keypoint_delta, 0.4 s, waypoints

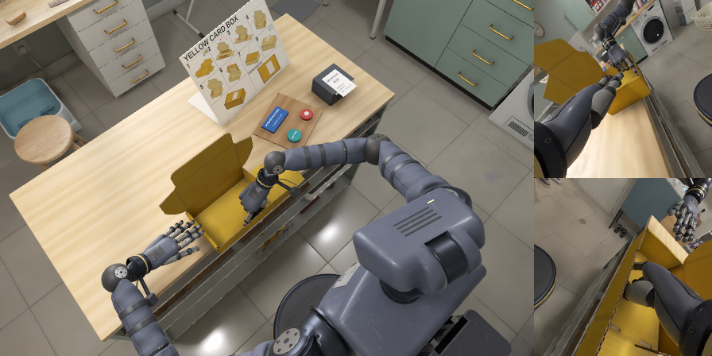R -50 1152 434, 0 100 0, -72 0 -70, 0, tips 33 79 95, 29 110 122, 5 40 64, -10 37 59, -22 37 54. L -277 1094 274, 19 96 20, -67 28 -69, 28, tips 56 -104 75, 26 -143 97, 4 -150 106, -18 -145 98, -40 -123 85. Base. Camera 2025, -1 90 44, 100 1 0

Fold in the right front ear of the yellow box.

R500500500t500499500i500499500m500500500r500500500l501499501 L500500500503499503497502497t500500500i500500500m500497496r500500500l501501501 B493500500
